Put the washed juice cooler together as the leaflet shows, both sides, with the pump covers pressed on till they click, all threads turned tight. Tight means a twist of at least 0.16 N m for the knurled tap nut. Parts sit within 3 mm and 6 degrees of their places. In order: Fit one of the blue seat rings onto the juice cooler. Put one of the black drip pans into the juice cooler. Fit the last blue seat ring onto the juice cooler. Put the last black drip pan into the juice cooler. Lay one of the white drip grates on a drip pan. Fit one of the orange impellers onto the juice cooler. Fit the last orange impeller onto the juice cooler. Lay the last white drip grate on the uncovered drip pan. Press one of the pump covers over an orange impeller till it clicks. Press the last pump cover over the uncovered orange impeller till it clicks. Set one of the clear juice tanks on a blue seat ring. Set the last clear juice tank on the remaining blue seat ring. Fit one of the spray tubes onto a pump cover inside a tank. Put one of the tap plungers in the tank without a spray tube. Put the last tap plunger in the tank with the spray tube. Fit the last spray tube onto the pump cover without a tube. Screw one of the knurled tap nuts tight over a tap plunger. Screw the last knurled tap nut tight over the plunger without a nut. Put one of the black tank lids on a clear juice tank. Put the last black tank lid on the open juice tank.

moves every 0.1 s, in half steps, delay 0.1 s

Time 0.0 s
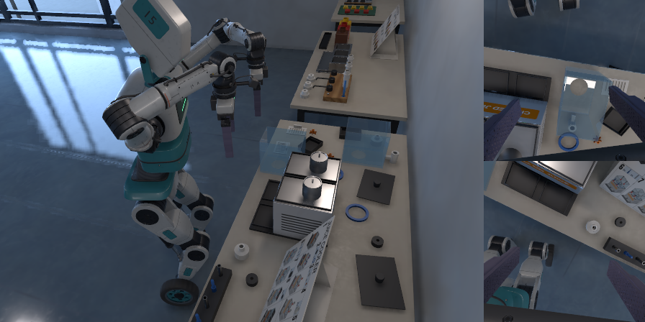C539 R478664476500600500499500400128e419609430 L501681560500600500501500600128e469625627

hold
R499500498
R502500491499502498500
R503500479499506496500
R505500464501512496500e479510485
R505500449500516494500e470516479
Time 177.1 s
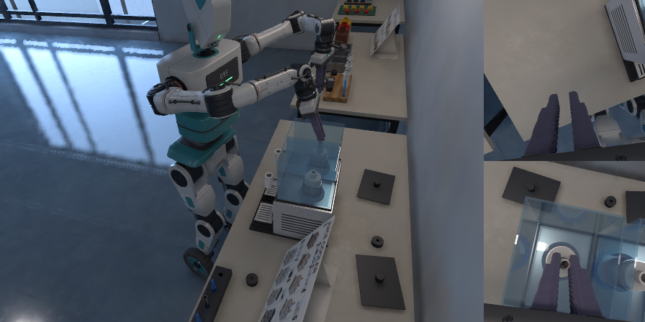C539 R559689509533594490473500404012e474626475 L568680584500600500445500417016e552630655

hold
R500496500
R500478500
R497458497
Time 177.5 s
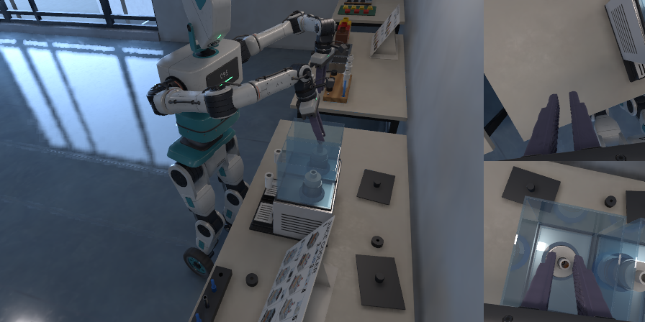C539 R559689509533594490473499404025e474626474 L568680584499600500445500417016e552630655

R480442487501506502500e482466496
R460430475501514504508
R443428463502520506500
R431436452505524509500
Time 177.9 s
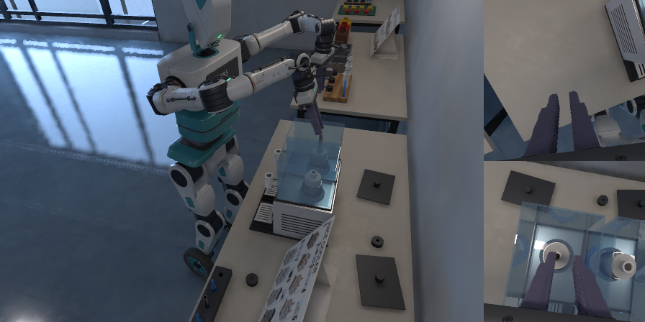C539 R554677506531594489468500405025e470619473 L568680584499600500445499417016e552630655

R424452441505524509500
R420466434505524509500e440480462
R418484427505526511500e437490459
R421502422505526511500e437504457
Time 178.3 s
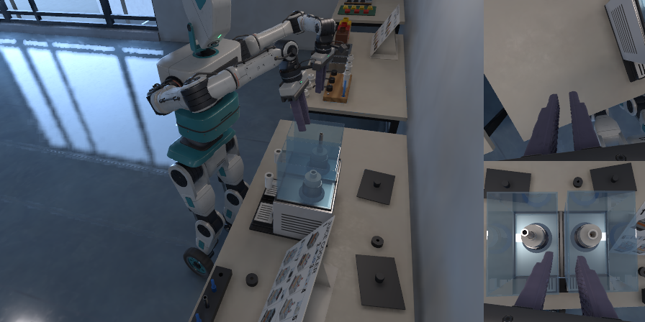C539 R538665494524596487452500412033e458614466 L568680584499600500445499417016e552630655

R427520420507524511500e437516459
R429530421507524511500
R431534421505526509500
R433536420505526509500
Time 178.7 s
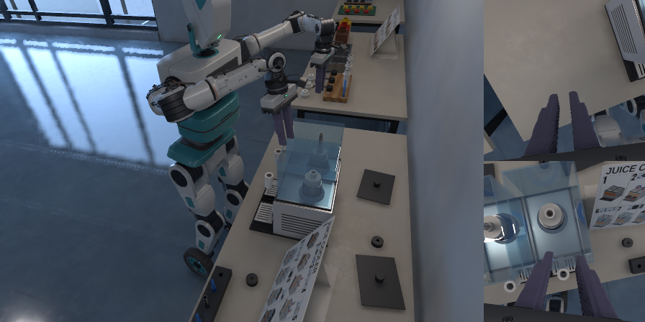C539 R522668477515598489436501423033e444617456 L568680584499600500445499417016e552630655

R434536422506524507500
R434536422506524507500e436524476
R432540423506524507500e439524481
R435544426506526507500e442528484
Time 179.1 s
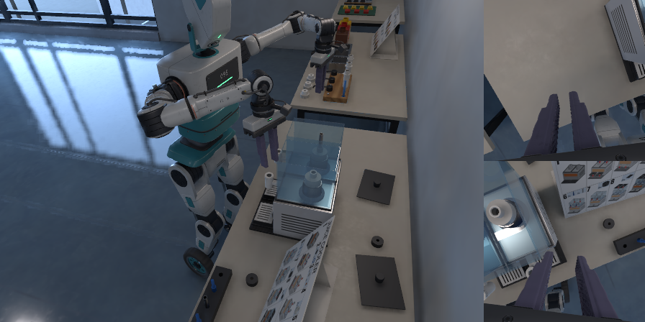C539 R507676459508599491422500437033e429623449 L568680584499600500445499417016e552630655

R436550430506526507500
R439556433505524505500
R438564440505524505500
R441568443505524505500
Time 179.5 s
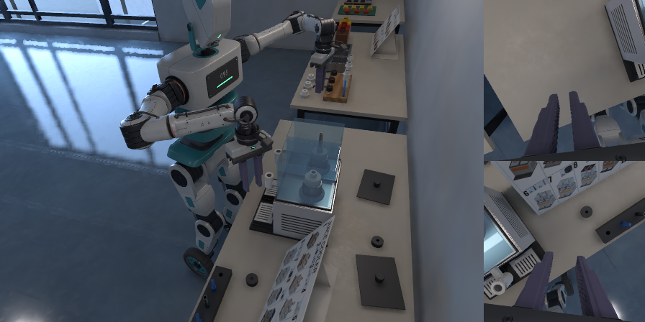C539 R492687443502600495412500453033e416631446 L568680584499600500445499417016e552630655

R445574448507524502500
R446578452505524503500
R446580454502518501500
R446580454502510499500e462524504
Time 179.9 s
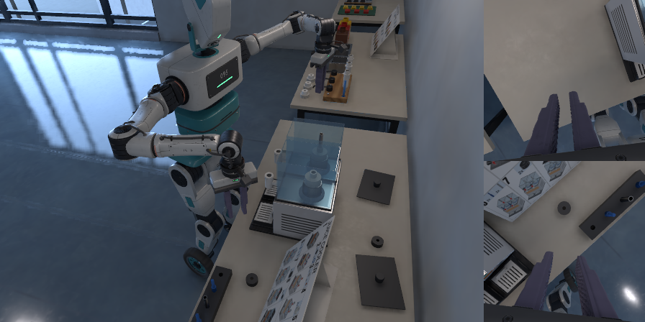C539 R480704432499600500405499470033e406638446 L568680584499600500445499417016e552630655

R448580454e466520505
R448580452498500499500e470516506
R449580449e476518504
R455576446
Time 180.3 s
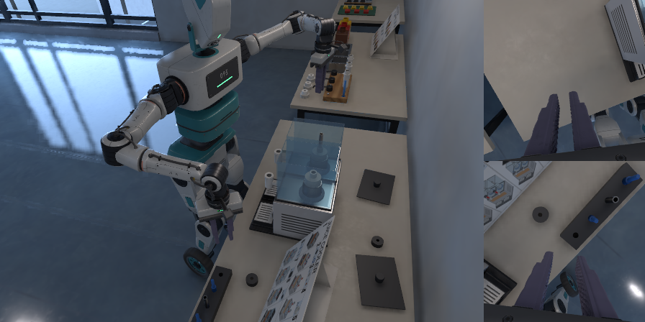C539 R468722421499600501403500474033e399643447 L568680584499600500445499417016e552630655

R459572440
R465566439
R478554456
R491540475
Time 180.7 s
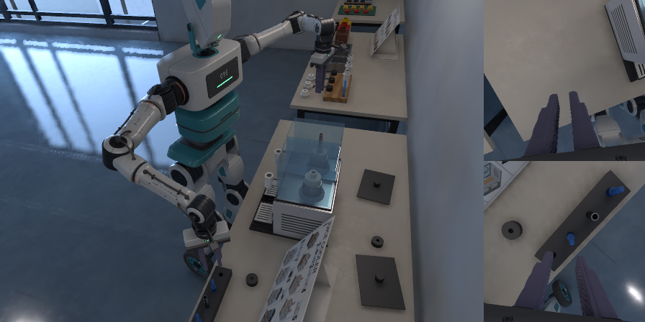C539 R458738408500600501403500474033e399647447 L568680584500600500445500417016e552630655

R497520490
hold
hold
hold
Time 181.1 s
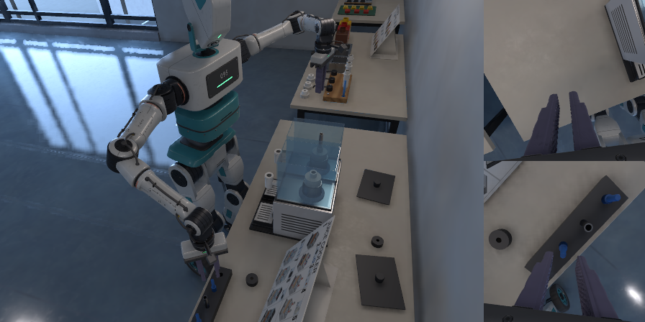C539 R457744405500600501403500474033e401649446 L568680584500600500445500417016e552630655

hold
hold
hold
R502500501
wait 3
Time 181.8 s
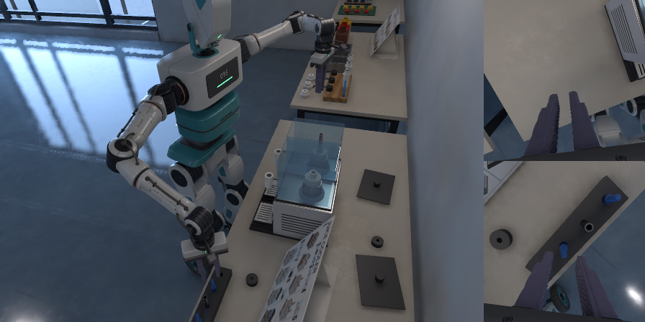C539 R457744405500600500403500474033e401649446 L568680584499600500445500417016e552630655

R500510500
R500524500
R500538500
R500546500
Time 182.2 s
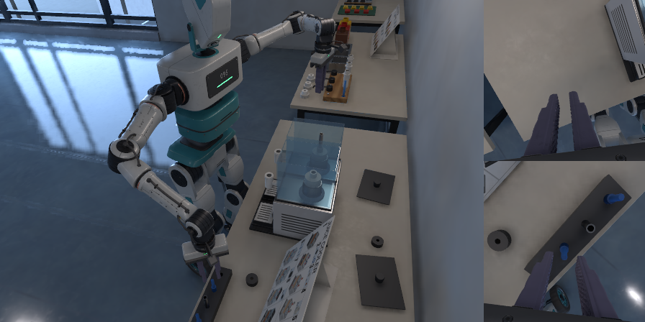C539 R457747405500600500403500474033e402650446 L568680584499600500445500417016e552630655

R500540500
R500528500
R500514500498500499500
R500506500
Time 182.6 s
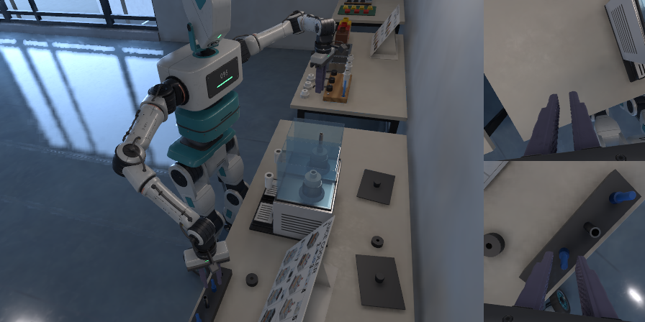C539 R457755405500600500403500474033e405653446 L568680584499600500445500417016e552630655

hold
R502500499500502500466
hold
hold
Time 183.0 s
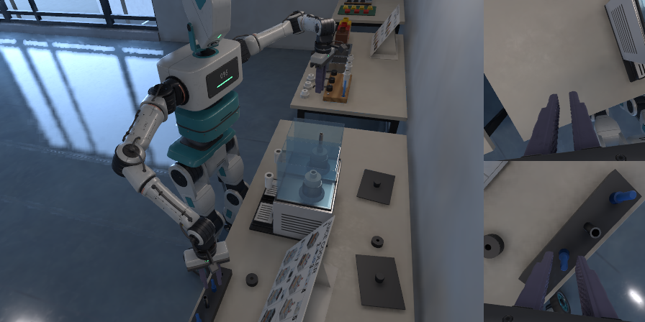C539 R458755405500600499403500475033e404653446 L568680584499600500445500417016e552630655

hold
hold
hold
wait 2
R500480500
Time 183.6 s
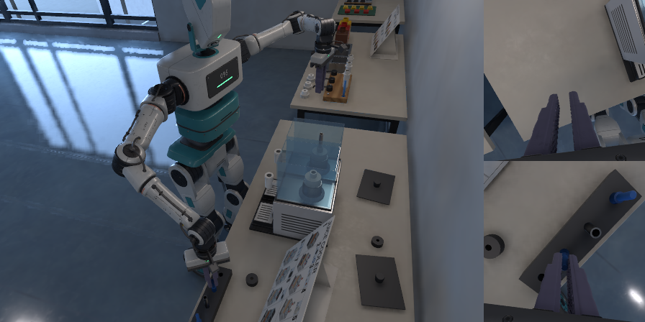C539 R458755405500600499403500475008e405653446 L568680584499600500445500417016e552630655

R501456502500498500500
R504432507500494500500e480472501
R508412514500488500500
R512402522502484501500
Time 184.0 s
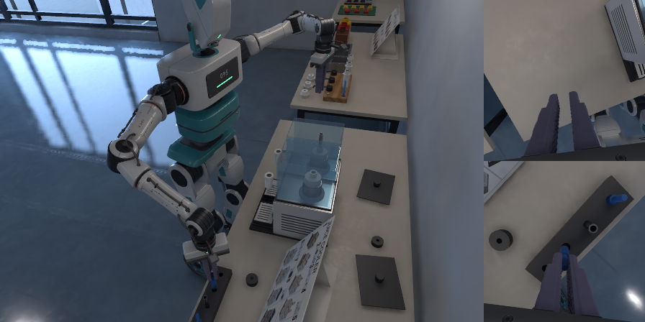C539 R458744406501600499404500472008e401650446 L568680584499600500445500417016e552630655

R515400525502482501500
R518400530501482502500
R522404538501482502500
R529412546501482502500
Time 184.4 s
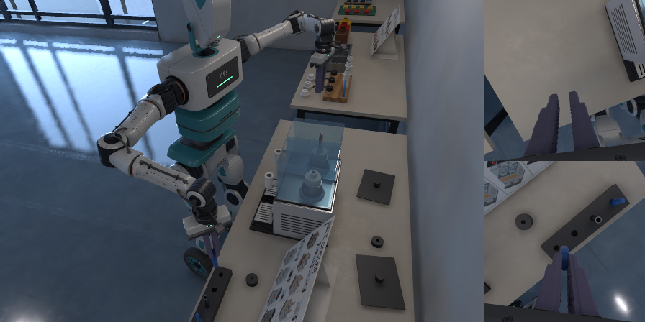C539 R462721412500600499409500459008e396645447 L568680584499600500445500417016e552630655

R536420557502482499500
R543432567502480499500e518476497
R547444576502480501500
R553454581501482502500
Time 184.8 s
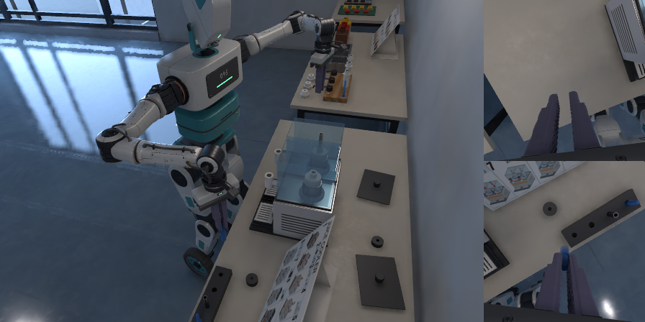C539 R470705426500600499416500446008e397640447 L568680584499600500445500417016e552630655

R554464585500482500500
R554468587502482499500
R554470587502482499500e551474497
R554470585502482499500e556470500
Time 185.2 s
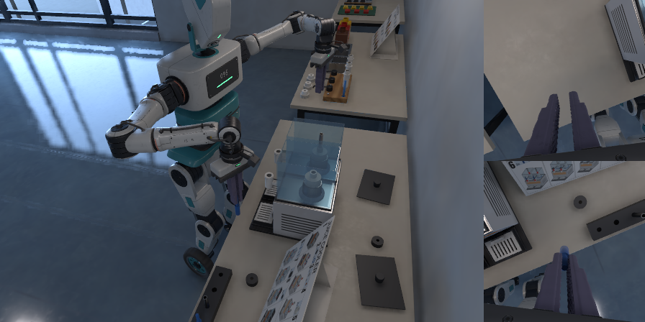C539 R482696445500600499424499435008e406636446 L568680584500600500445500417016e552630655

R554470587502480499500e561472502
R556470586502480499500e566474505
R556470586502482499500e569476509
R554472587502482499500e572474514
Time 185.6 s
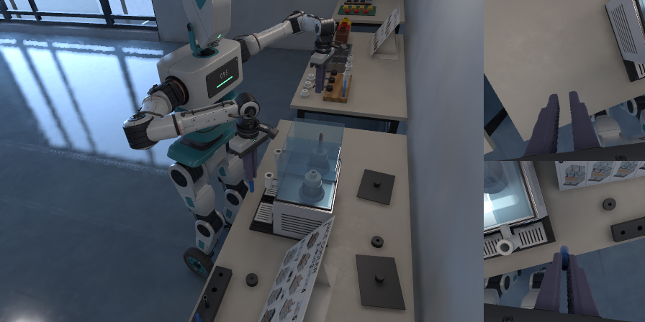C539 R495690464500600499435499424008e420630447 L568680584500600500445500417016e552630655

R554476587500482500500e574472520
R553490583499482498500e572480522
R547510575501482498500e563492520
R529528546502488499500
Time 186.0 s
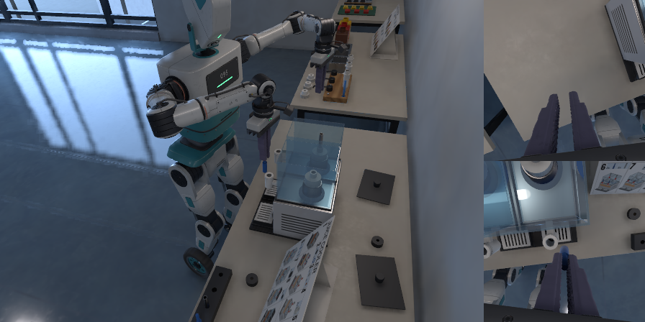C539 R506686483500600499446499416008e437624451 L568680584500600500445500417016e552630655

R511536518
R503526503501498498500
hold
hold
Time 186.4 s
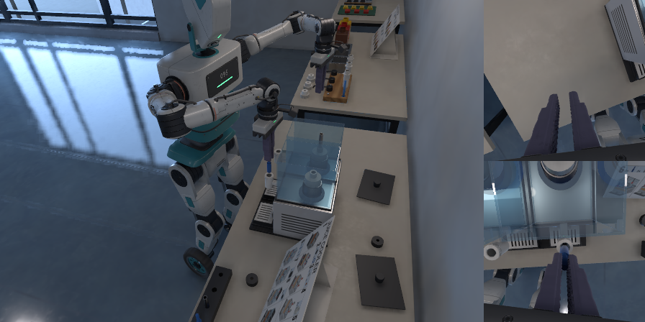C539 R509692487501600500450500414008e442626452 L568680584500600500445500417016e552630655

hold
R499508498
R499516496501500502500
R499520498
R500522500
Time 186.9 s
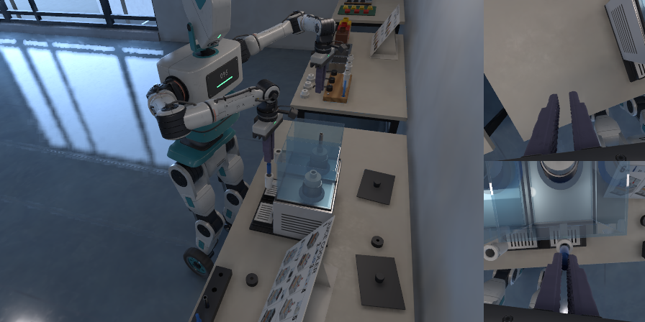C539 R509694487500600500450500414008e442627452 L568680584499600500445500417016e552630655

R498530501
R500536500
R500540500
R500540500
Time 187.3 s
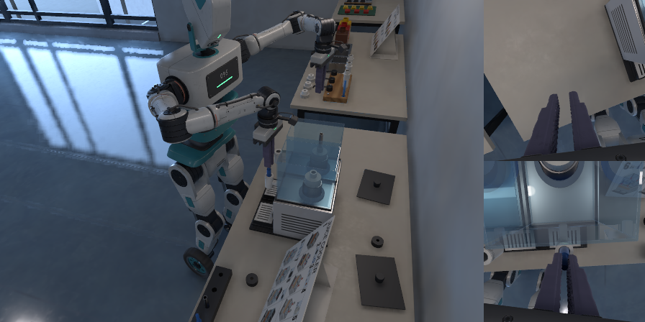C539 R509700487500600500450500414008e443630451 L568680584499600500445500417016e552630655

R500532500
R500524500
R500512500
hold
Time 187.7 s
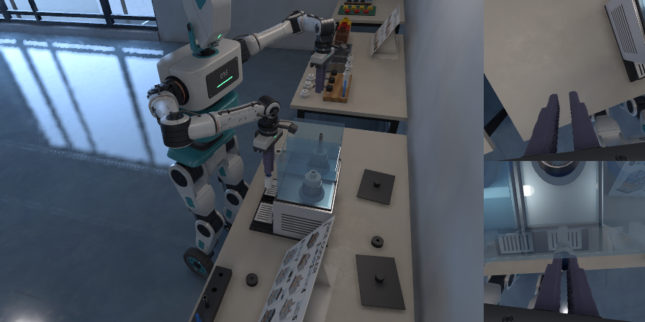C539 R509707487500600500450500414008e443633451 L568680584499600500445500417016e552630655

hold
R500500500500500500513
hold
hold
hold
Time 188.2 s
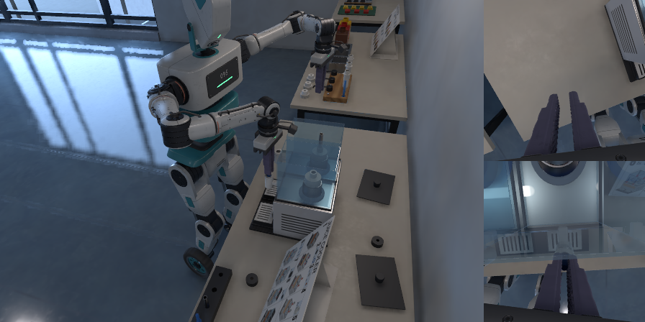C539 R509708487500600500450500414008e443633451 L568680584499600500445500417016e552630655

hold
hold
R500490500
R500474500
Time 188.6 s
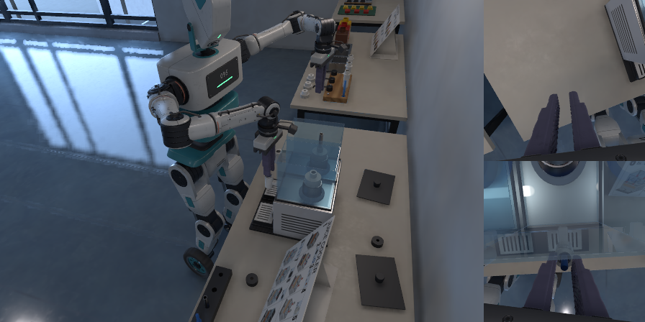C539 R509707487500600500450500414021e443633451 L568680584499600500445500417016e552630655

R495456489499504498500e485476500
R484444471497510497500e468470496
R472458448497516497512
R461490423497520495500
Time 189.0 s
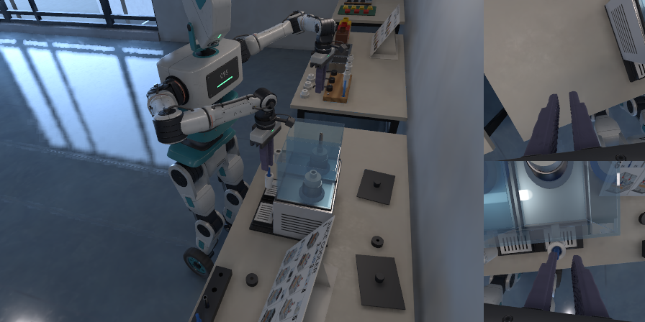C539 R506698483502600498445500416021e440629450 L568680584499600500445499417016e552630655

R454516411497522495500
R452528411497524495500
R452532413495524495500e425520491
R452532413493522496500
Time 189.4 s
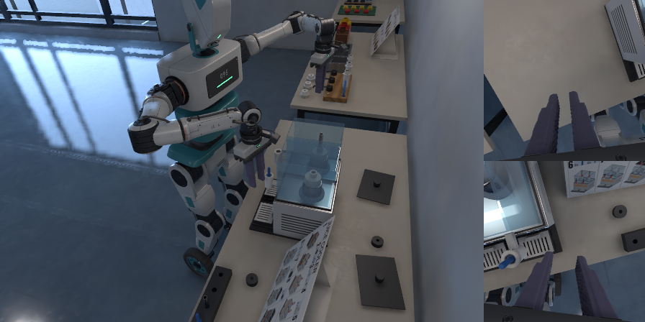C539 R496701463506600495431501427033e422633446 L568680584499600500445499417016e552630655

R452530411493522496500
R452532411493524496500
R454532411493524496500
R452532411493522496500
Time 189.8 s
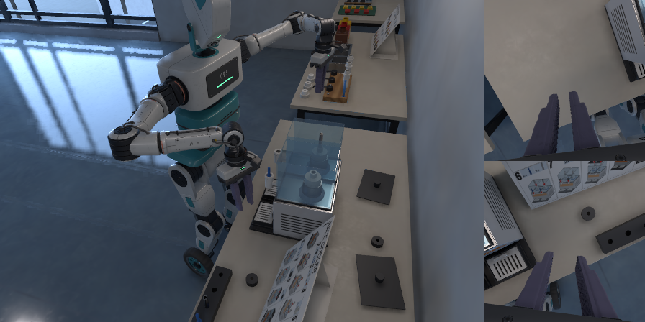C539 R486708444508599489419500441033e407638446 L568680584499600500445499417016e552630655

R452530411493522496500
R452530411493524498500e459512509
R452532411493524498500e467508509
R452532411491522496500e471510508
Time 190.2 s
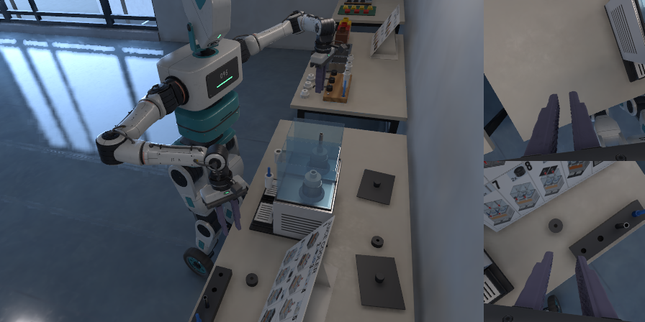C539 R475715424508598483410500456033e396642447 L568680584500600500445499417016e552630655

R452530411491522496500e477512506
R450530412493524498500e483508507
R450530412491524498500
R452530411491522498500
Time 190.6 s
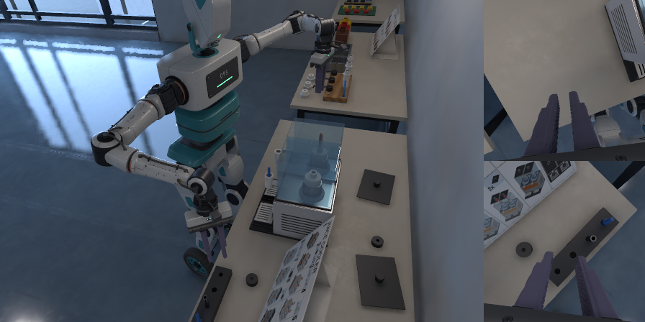C539 R464722404507597477404500473033e391644449 L568680584499600500445500417016e552630655

R452532413491522498500
R452536413491524498500
R456544421491524498500
R461556430492522500500
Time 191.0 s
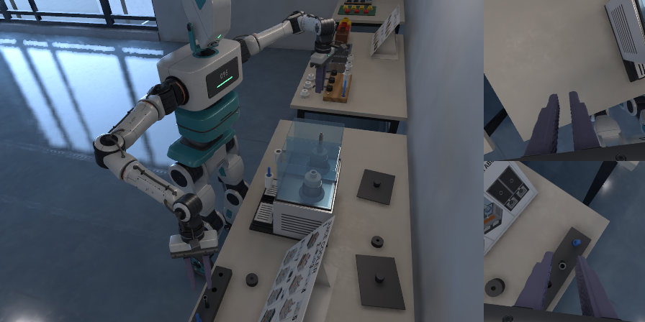C539 R453730385503595470400500490033e392646449 L568680584500600500445500417016e552630655

R473556451492516500500
R490550478494510500500e525506491
R498534494
R502512499
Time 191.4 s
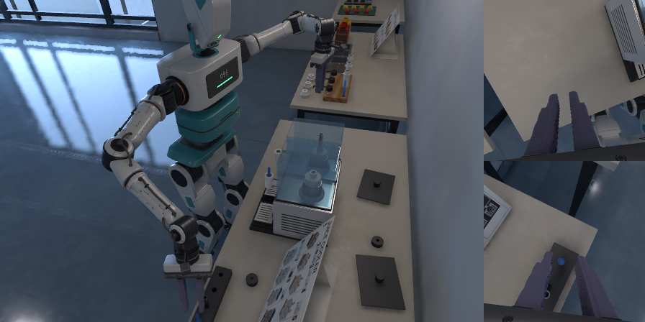C539 R448742376500594466400500501033e398649447 L568680584500600500445500417016e552630655

hold
hold
R500500500
R500506500
R502518499
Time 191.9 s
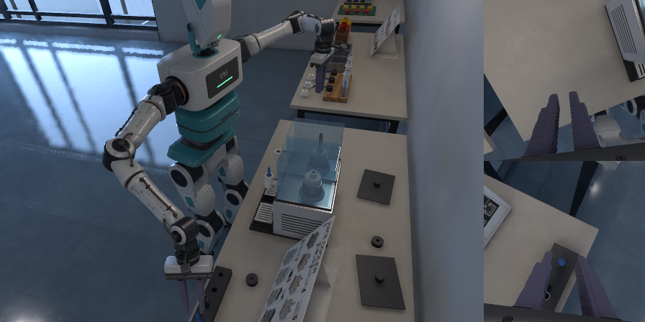C539 R448743376500594466400500501033e398649447 L568680584499600500445500417016e552630655

R502532501
R502544501
R500544500
R500534500
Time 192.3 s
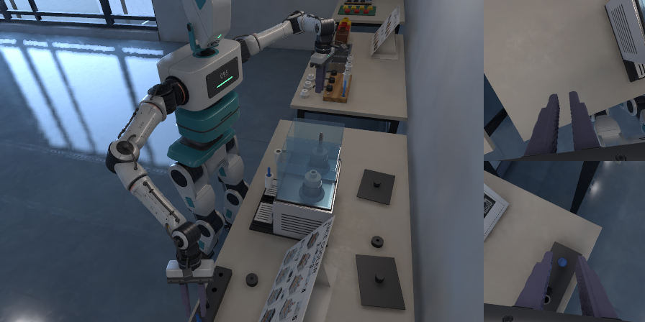C539 R448749376500594466400500501033e401651446 L568680584499600500445500417016e552630655

R500522500
hold
hold
R500500500500500500466
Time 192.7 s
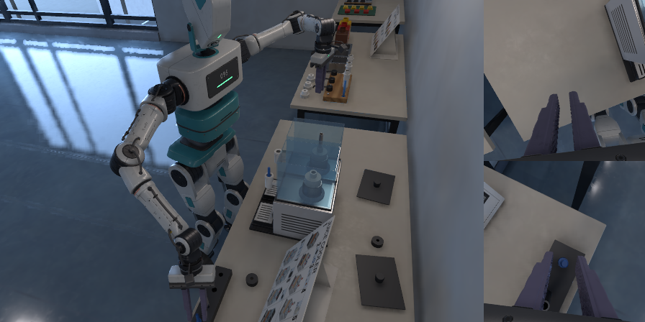C539 R448754376500594466400500501033e403653446 L568680584499600500445500417016e552630655

R500500500
hold
hold
hold
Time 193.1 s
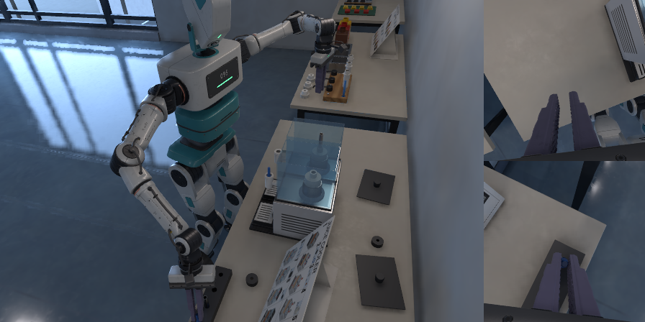C539 R448754376500594466400500501009e403653446 L568680584499600500445500417016e552630655

hold
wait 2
R500480500
R501456502500498500500
R505432511500492500500
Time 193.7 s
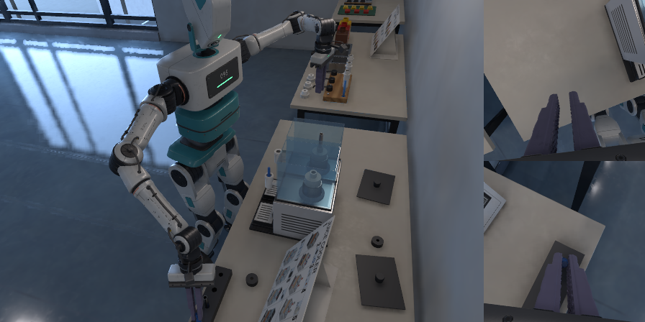C539 R448751376500594466400500501008e402653446 L568680584499600500445500417016e552630655

R511414524500482500500
R515410541502474501500
R517414557502470501500
R521426573502468499500
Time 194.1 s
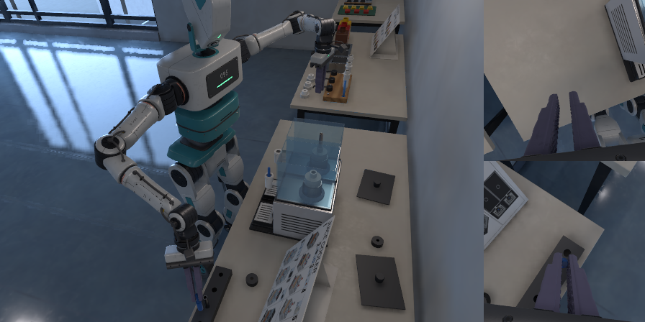C539 R451733383505594466401500485008e392648449 L568680584499600500445500417016e552630655

R523438585502468499500
R523450593502468499500
R522460600502468501500
R525466603502468501500
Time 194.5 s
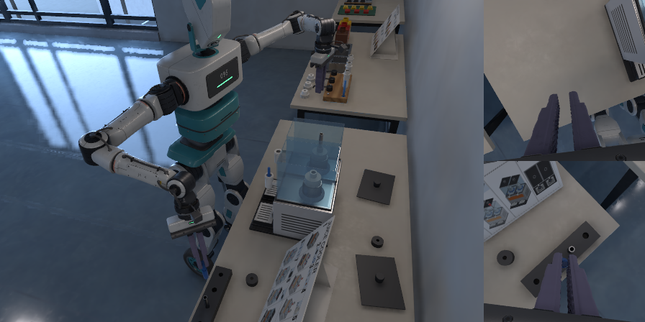C539 R456719402514594468408500462008e380647454 L568680584499600500445500417016e552630655

R528470604504466499500
R530472604504466499500
R534474603502468499500
R541474601502468499500
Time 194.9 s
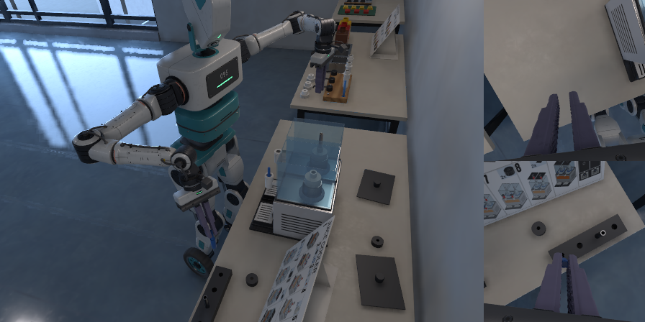C539 R462712425521594473420501440008e374648457 L568680584499600500445500417016e552630655

R545474600502466501500
R549474599502466501500
R552476596502468499500
R554476595502468499500e549480475 Le500502500
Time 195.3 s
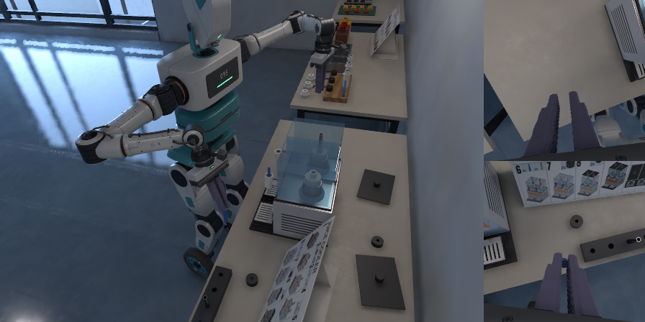C539 R472706446527594479437501422008e378647455 L568680584500600500445500417016e552630655

R556476595502468499500e561472473
R558474592501468498500e568470476
R556476593502468499500e577468478
R556476593500468500500e584464480
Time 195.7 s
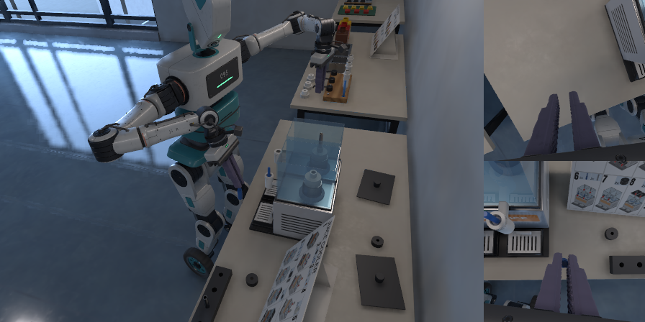C539 R484701467531594487458501409008e391641449 L568680584499600500445500417016e552630655

R556476593499468498500
R556476593499466498500
R558478592500468500500
R559478590502468499500e598464509
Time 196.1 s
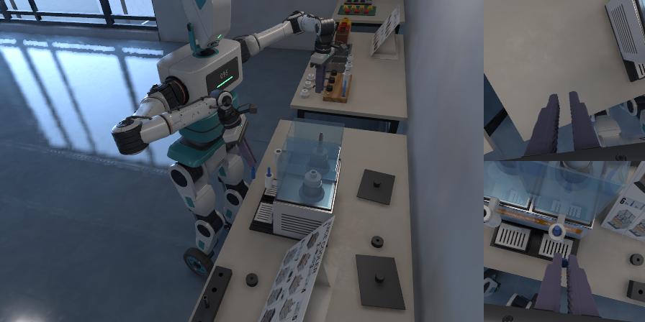C539 R496695488534594494482500402008e411633446 L568680584500600500445500417016e552630655

R561480589502468499500
R562480587500468500500
R562482587499468498500
R562482585501470498500
